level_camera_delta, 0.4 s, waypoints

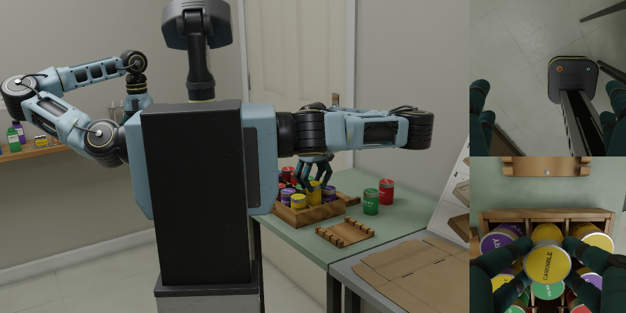R 205 541 1315, -1 100 -1, -89 -1 -46, 28, tips 19 -22 130, 19 22 130, -19 21 131, -19 -22 130. L -295 356 1315, 0 100 0, 100 0 -4, 112, tips 19 66 131, 19 -66 131, -19 -66 131, -19 66 131. Base. Camera 649, -2 31 95, 100 7 0

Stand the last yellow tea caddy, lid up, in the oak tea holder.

R500529500500500500487t500499500i500499500m500499500r500499500 L500500500500500500500 B500500500
